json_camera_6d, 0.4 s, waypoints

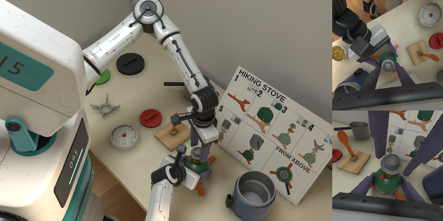R 107 196 1308, 44 0 90, 80 47 -39, 88. L 108 134 1229, 0 63 77, -40 -71 58, 56. Base. Camera 1976, 0 -64 -77
{"right": {"position": [0.107, 0.196, 1.308], "rotation": [0.420, -0.884, -0.206, 0.795, 0.467, -0.387], "gripper": 0.088}, "left": {"position": [0.108, 0.134, 1.229], "rotation": [-0.918, 0.308, -0.250, -0.397, -0.709, 0.583], "gripper": 0.056}, "base": [0.000, 0.000, 0.000]}

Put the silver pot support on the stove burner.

{"right": {"position": [0.106, 0.197, 1.309], "rotation": [0.417, -0.887, -0.198, 0.801, 0.462, -0.380], "gripper": 0.076}, "left": {"position": [0.105, 0.112, 1.207], "rotation": [-0.915, 0.312, -0.254, -0.403, -0.708, 0.580], "gripper": 0.074}, "base": [0.000, 0.000, 0.000]}
